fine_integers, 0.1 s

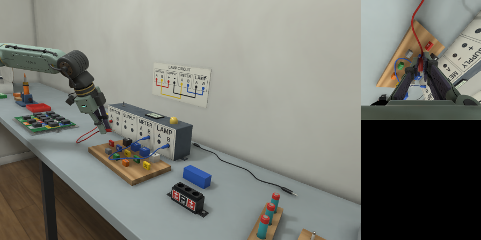R 674 -95 112, 39 -9 -91, 87 37 34, 10. Base. Camera 110 -703 392, 85 45 -27, 48 -87 9
67449,-9475,11211,15624,22586,2144,1013,0,0,0

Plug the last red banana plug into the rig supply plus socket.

72967,-6508,11011,10589,25971,1133,43,-3,0,0
